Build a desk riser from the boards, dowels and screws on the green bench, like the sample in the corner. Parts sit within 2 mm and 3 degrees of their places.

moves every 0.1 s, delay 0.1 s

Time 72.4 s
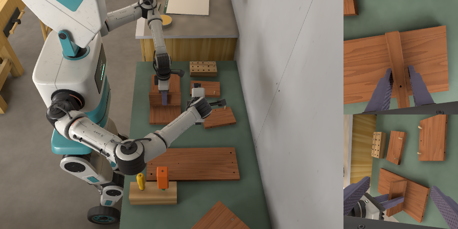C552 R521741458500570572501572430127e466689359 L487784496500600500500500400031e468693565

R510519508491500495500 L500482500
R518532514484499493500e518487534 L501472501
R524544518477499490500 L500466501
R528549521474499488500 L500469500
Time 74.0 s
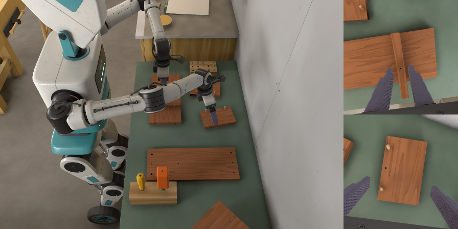C552 R545783475525597505519500402127e479694419 L486763496500600500500500400031e465683567

R501522500
R501522499500501500500
R500519500
R500515501500500500500
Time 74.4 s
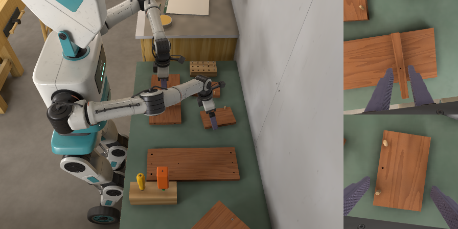C552 R545792474524597505519500402127e479699421 L486763496500600500500500400031e465683567

R500508500
hold
hold
hold
R500500500500500500460 L500500500499500500513
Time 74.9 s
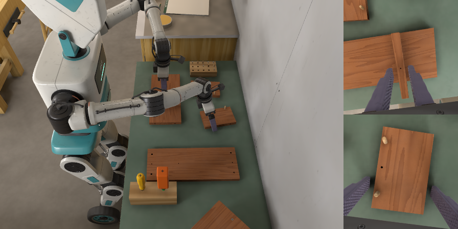C552 R545794474524597505519500402127e479702422 L486763496500600500500500400031e465683567

R500500500500500500460
R500500500500500500460
R500500500500500500460
R500500500500500500490
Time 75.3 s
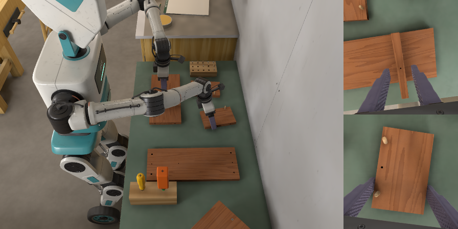C552 R545794474524597505519500402101e479702422 L486763496500600499500499400044e465684567

R500500500500500500490
R500497500500500500490 L501499500500503500500
R500492500 L502497499499509500500
R500484500501503500500 L504495497496516499500
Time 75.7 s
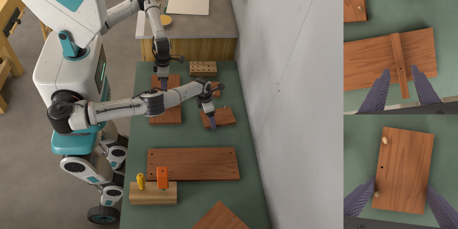C552 R545793474524597505519500402101e479701422 L487763495500600499494499400044e465684567

R499479500503507502500 L506492496494524498500
R496479499507513504500 L506491496493529498500
R494482498510521505500 L507490495493531497500e494501508
R493485498512526507500 L508490494493531496500
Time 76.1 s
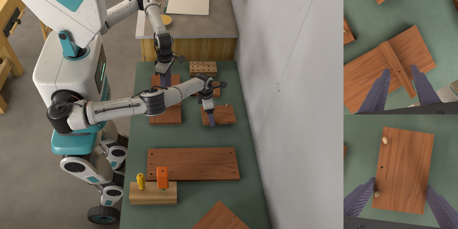C552 R544786474521597508503508400101e480697419 L489760494501599490459491409044e463685570

R493487498513528508500 L508489494493531495500
R493488497512528509500 L507490495492531494500
R492487498512528510500 L507490494492531493500
R491488498511529511500 L507490495493531492500
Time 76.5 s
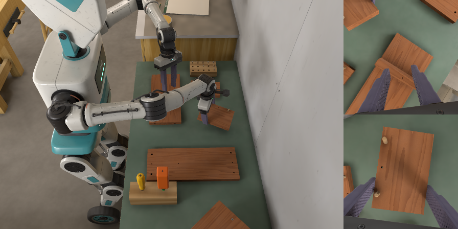C552 R541780473514597519460523412101e481692410 L493755491501597478421487440044e461687574

R492488497510528512500 L508489495493531491500
R493487497510528513500 L507489495493530490500
R492487497509528513500 L507489495493530489500
R492487497508527514500 L507489494493530489500e496503505
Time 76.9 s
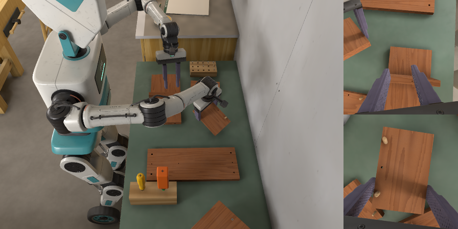C552 R537775472507595530422523442101e481690402 L496750489501594467402495483044e459690577

R492487498508527515500 L507490495492529488500
R493487498508527515500 L508489495492529487500
R492487497507527516500 L508489495493529486500
R492487497506526517500 L507489495493528485500
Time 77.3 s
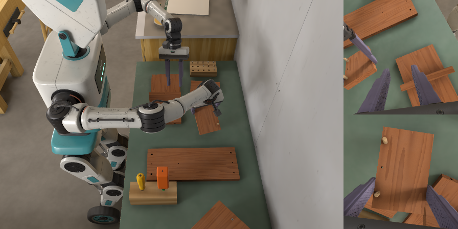C552 R534769471500592540402507483101e480689395 L499745486501589455405515527044e457693579

R492487497506526518500 L507489495493527484500
R492487497505525519500 L507489495493527483500
R492487497504525520500 L507489494493527482500
R492487497504525520500 L508489495493526482500
